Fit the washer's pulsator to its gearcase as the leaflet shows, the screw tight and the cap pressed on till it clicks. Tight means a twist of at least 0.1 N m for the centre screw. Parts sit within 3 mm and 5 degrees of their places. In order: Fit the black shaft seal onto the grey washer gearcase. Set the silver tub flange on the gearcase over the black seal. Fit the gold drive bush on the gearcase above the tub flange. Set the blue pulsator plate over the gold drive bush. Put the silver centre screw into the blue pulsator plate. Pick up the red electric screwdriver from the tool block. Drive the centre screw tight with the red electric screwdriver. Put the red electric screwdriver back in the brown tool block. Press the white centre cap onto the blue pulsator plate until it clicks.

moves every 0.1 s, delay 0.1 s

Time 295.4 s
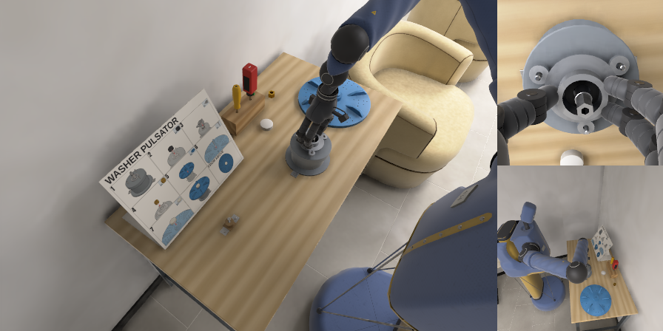C556 R553703422496600498429496430044t500467676i515533678m485534678e636580486

R500499498t500509498i500492498m500492498
Rt500504499i500497499m500497499
Rt500499500i500501500m500501500
Rt500498500i500502500m500502500
Rt500497500i500503500m500503500
Rt500496500i500504500m500504500
R501499499t500495500i500504500m500504500
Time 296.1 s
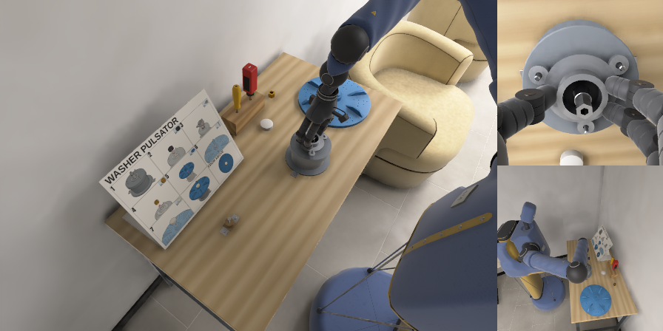C556 R553703422496600498429496430049t500464677i515535678m485536678e635580486

Rm500502500
R500498499
R500487499
R500473500
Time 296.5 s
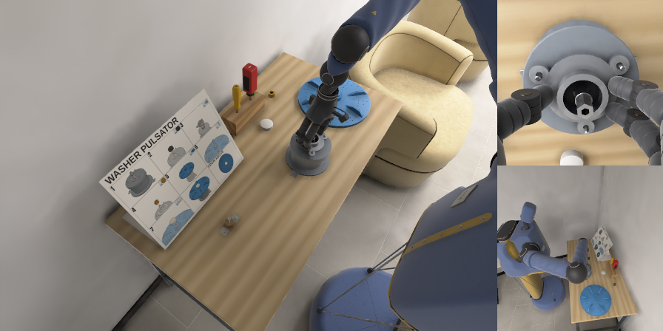C556 R553703422496600498429496430056t500460676i515539678m485539678e636580486

R497466508500496500500
R492468520501492499500e517486498
R488478532501487499500e514491498
R486491538501483499500e511500502
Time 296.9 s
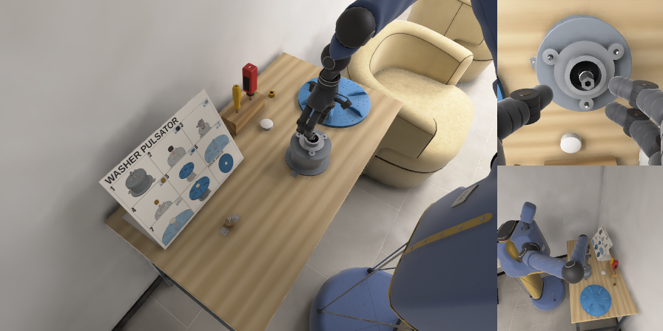C556 R552691426496600499433496426057t500460676i515539678m485539678e641574485

R485501540501481500500e507506504
R486506539501481500500e502506503
R486508538501481500500
R487510538502481500500
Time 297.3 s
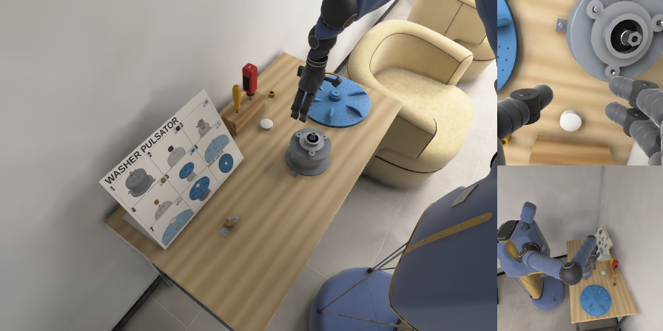C556 R545690444497600497455496411057t500460676i515539678m485539678e644574486

R486511538502481500500
R486512538502482500500e493506502
R486512538502482501500e492505501
R486511538502481501500
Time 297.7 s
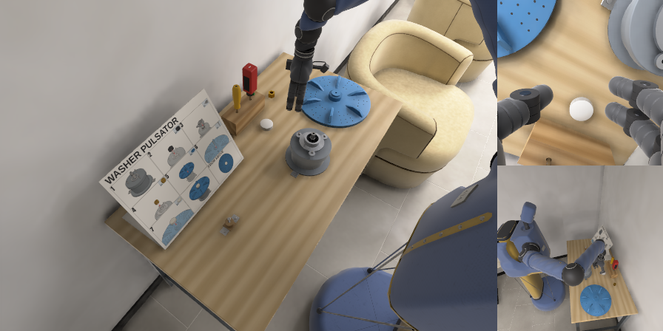C556 R539695460499600497481497402057t500460676i515539678m485539678e642577487

R487511538502481500500
R486511538502481500500
R486512538502481501500e486505499
R486513538502481501500
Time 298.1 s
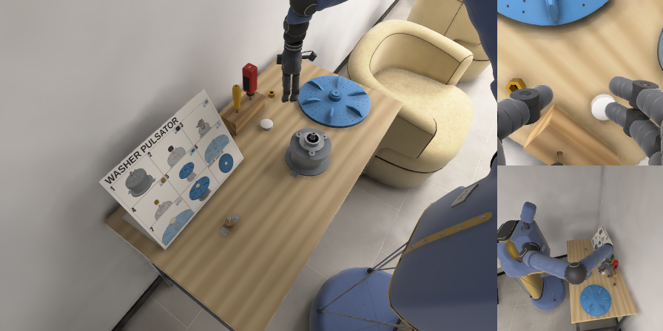C556 R533701478500600498510498401057t500460676i515539678m485539678e637579487

R486512537502481501500e485516503
R487513537502481500500e485522505
R489515534502483500500
R489515528502485500500
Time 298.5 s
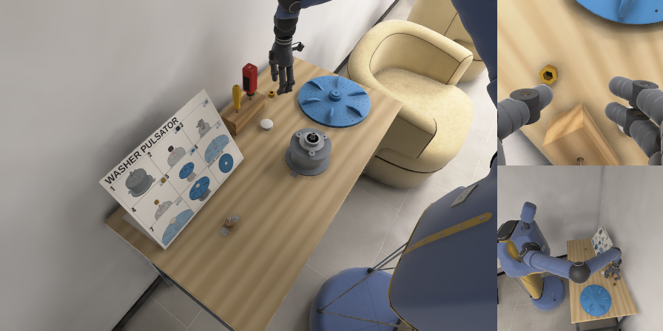C556 R527707494500600499538499407057t500460676i515539678m485539678e631584487

R492514519502488501500e487516502
R495512511501493501500e495523506
R499508505501497501500e497518505
Re498508502
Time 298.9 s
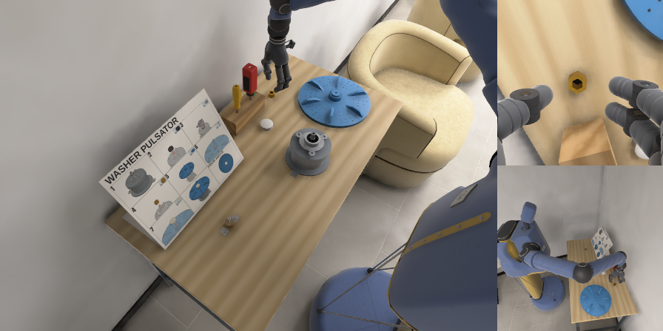C556 R524714504500600499553499415057t500460676i515539678m485539678e626590488

hold
R500498498
Rt500502500i500498500m500497500
R498507498t500505500i500495500m500495500
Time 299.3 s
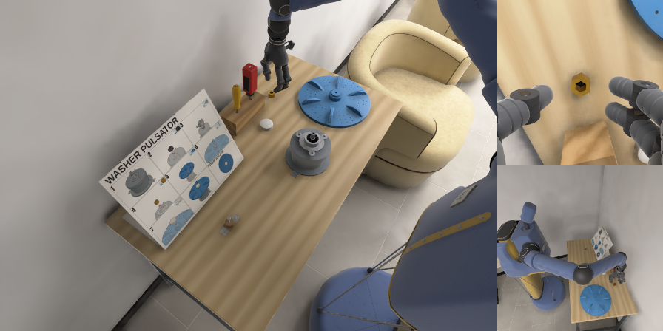C556 R524715505500600500554500416057t500460676i515539678m485539678e627591488

R496515497500501500500m500495500
R496520497t500505500i500495500m500495500
R498520498t500505500i500496500m500495500
R500517498t500505500i500496500m500496500
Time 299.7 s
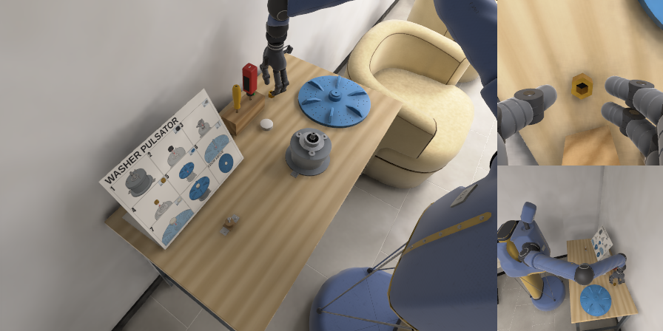C556 R522720504500600500553500415047t500464677i515534678m485534678e624595489

R500512498t500505499i500496499m500496499
R501506499t500501500i500499500m500499500
R500501499t500505499i500497500m500496499
Rt500499501i500500501m500500501
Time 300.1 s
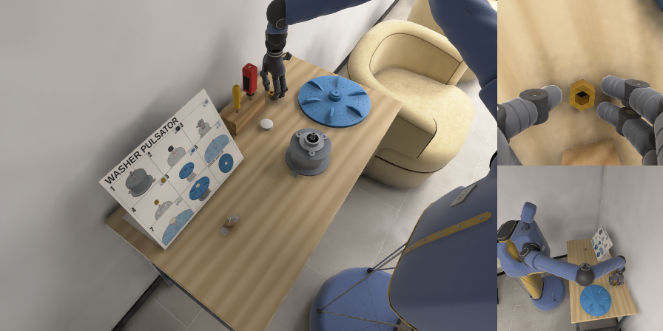C556 R522727504500600500553500415038t500470676i515530677m485530678e623599489

Ri500499500
Rt500501500i500498500m500499500
Rt500505500i500495500m500495500
hold
Rt500505500i500496500m500495500
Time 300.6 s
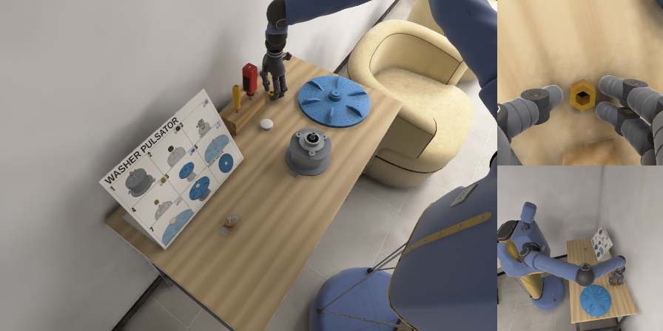C556 R522727504500600500553500415034t500471676i515528678m485528678e623599489

Rt500505500i500495500m500495500
Rt500505500m500495500
Rt500505500i500496500m500495500
Rt500505500i500495500m500495500
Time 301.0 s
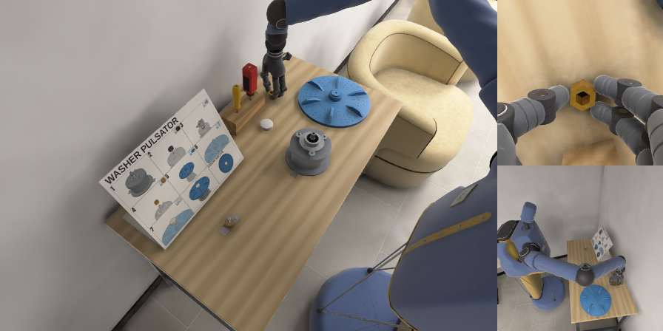C556 R522727504500600500553500415022t500478676i515523678m485522678e623599489

Rt500501500i500499500m500499500
Rt500505498i500497499m500496498
Rt500509496i500494497m500493497
Rt500512495i500492497m500491497
R501498498i500492497
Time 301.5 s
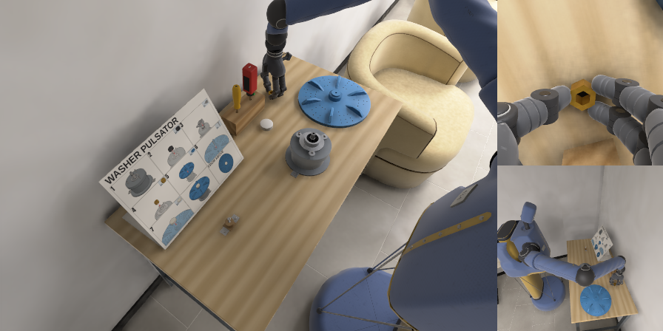C556 R522727504500600500553500415018t500480676i515521678m485519678e623599489

R503488493t500508497i500494498m500494498
R505476487
R508469475t500507498
R513469463e513484499
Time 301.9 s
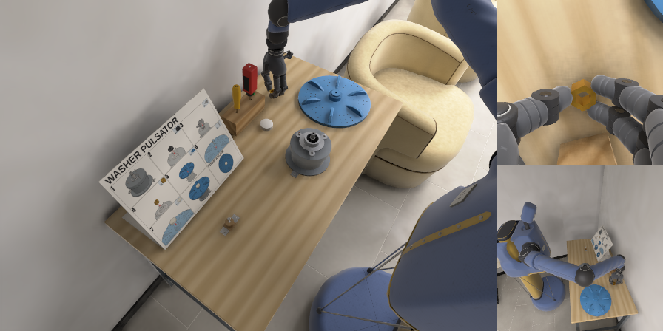C556 R523722502499600500553500415016t500481676i515521678m485519678e626596490

R515470457500502499500e514484499
R516473455500505499500t500509497i500493498m500493498e514487499
R515478458499511499500t500510496i500492498m500492498e512492500
R513480461499516499500t500511496e510494500
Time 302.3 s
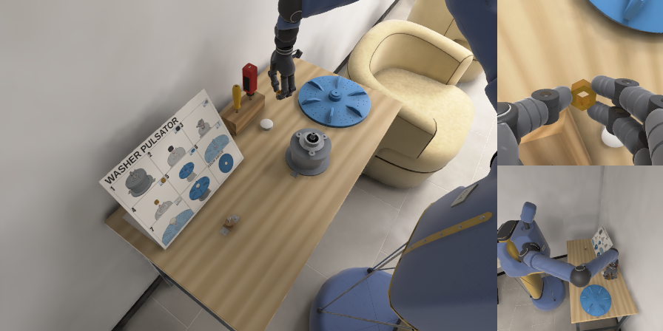C556 R529710485499600501550501414016t500481676i515521678m485519678e633589489

R513481463499518499500i500491497m500491497
R513482463499519499500
R513482463499520500500
R513482463499520500500e505489497
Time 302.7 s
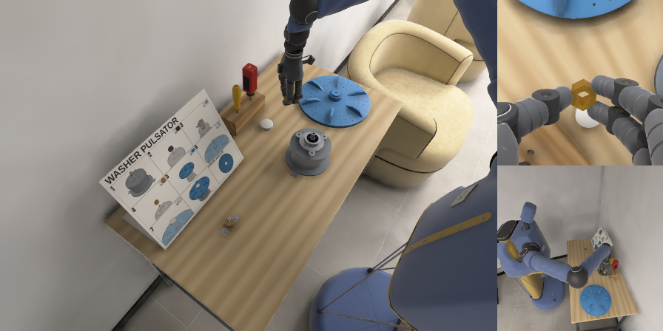C556 R535703470499600501527501404016t500481676i515520678m485519678e638586489

R513482463499519499500e502477492
R512481463499519499500e501479492
R512482463499519499500e504490497
R513482464499519500500e504494498
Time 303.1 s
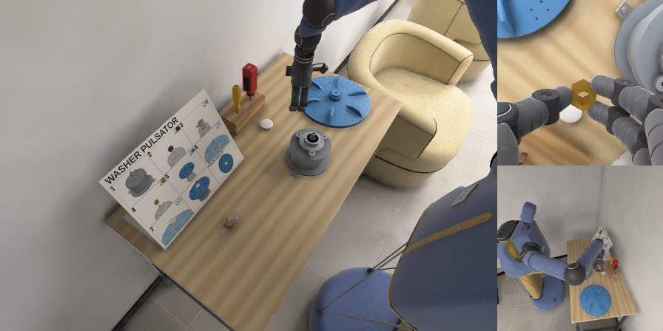C556 R541696455499600501499501400016t500481676i515520678m485519678e640578487

R513483464499519500500e503490496
R513483462499519500500e501478490
R513485461499519499500e499477489
R513487462499519499500e498486493
